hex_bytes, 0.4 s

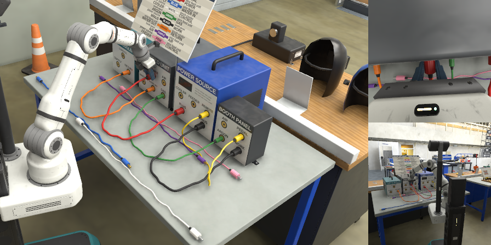R -87 1023 1784, 29 93 23, 65 -1 -76, 27. Base. Camera 1162, 4 59 81, 100 -7 0

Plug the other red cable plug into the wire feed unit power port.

7628067C3800800800FF0800800800
